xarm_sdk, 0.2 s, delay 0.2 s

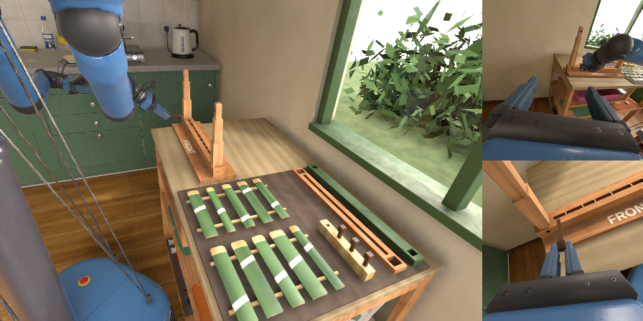R 599 74 91, 51 -52 -68, -77 -63 -10, 15. L 527 418 168, 54 -83 -14, -84 -55 0, 94. Base. Camera -319 -737 589, 78 35 -52, 45 -89 7
right.set_servo_cartesian([599.2, 74.2, 90.7, -171.6, -46.3, -56.8])
right.set_gripper_position(133)
left.set_servo_cartesian([527.1, 418.4, 168.4, 179.4, -81.8, -56.4])
left.set_gripper_position(850)
base.move(0.0, 0.0, 0.0)

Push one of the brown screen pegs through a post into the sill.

right.set_servo_cartesian([615.7, 94.8, 50.7, -179.8, -47.9, -40.9])
right.set_gripper_position(2)
left.set_servo_cartesian([527.3, 418.4, 168.4, 179.4, -81.8, -56.4])
base.move(0.0, 0.1, 0.0)
